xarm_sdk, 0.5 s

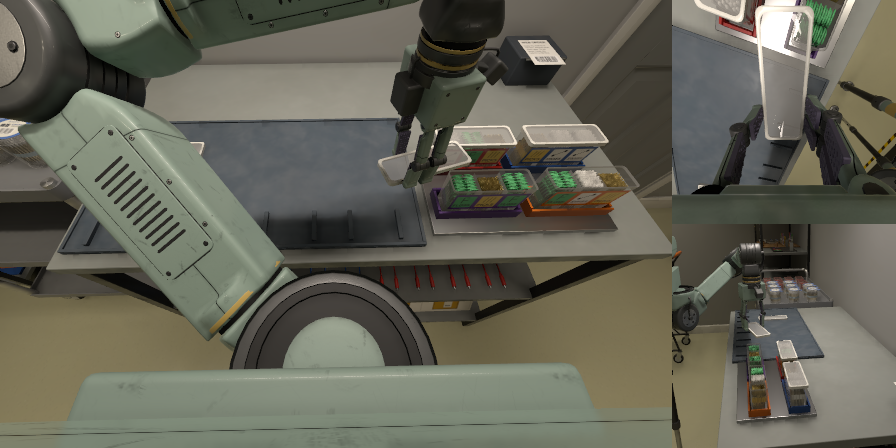R 506 -119 134, 0 1 -100, -95 -31 0, 51. Base. Head -1 60. Camera 222 -1 433, 50 -1 -86, -2 -100 0
arm.set_servo_cartesian([506.2, -119.5, 133.8, -179.9, 0.3, -72.1])
arm.set_gripper_position(363)
base.move(0.0, 0.0, 0.0)
head.move(-1.1, 59.9)

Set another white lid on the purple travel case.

arm.set_servo_cartesian([502.3, -222.6, 129.2, -179.7, 0.1, -89.0])
arm.set_gripper_position(343)
